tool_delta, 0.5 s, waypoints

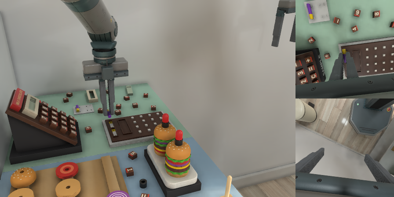R 573 261 1114, 0 100 0, -81 0 -58, 128. L -127 400 756, 0 100 0, 95 0 31, 9. Base. Camera 460, 0 43 90, 100 0 0

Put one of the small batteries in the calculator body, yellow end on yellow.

R500500500500500500500 L480508508500500499491 B500500500
